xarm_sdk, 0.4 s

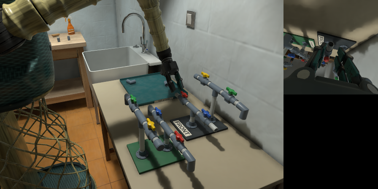R 797 -159 147, 3 -72 -69, 100 -1 5, 36. Base. Camera 278 -1031 653, 30 82 -48, 94 -35 -2
arm.set_servo_cartesian([797.1, -159.2, 146.7, 176.2, 46.1, 86.7])
arm.set_gripper_position(272)
base.move(0.0, 0.0, 0.0)

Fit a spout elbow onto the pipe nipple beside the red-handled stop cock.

arm.set_servo_cartesian([813.4, -111.7, 153.8, 161.8, 36.9, 67.8])
arm.set_gripper_position(507)
